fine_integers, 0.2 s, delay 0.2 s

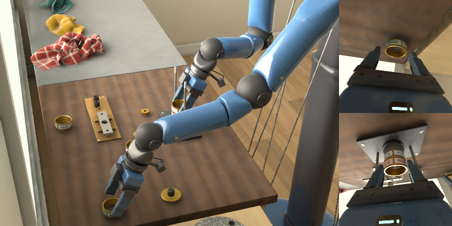R 422 -61 83, 47 -1 -88, 2 100 1, 63. L 732 283 42, 47 -1 -88, 2 100 0, 80. Base. Camera 914 1334 1028, -26 -79 -55, -95 31 0
42198,-6074,8335,337,26522,6,6315,73195,28350,4227,230,26554,-85,7967,0,0,0

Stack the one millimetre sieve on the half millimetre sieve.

42157,-6108,8355,332,26516,-2,6315,73507,28341,2753,216,26492,-134,1686,-15,20,0
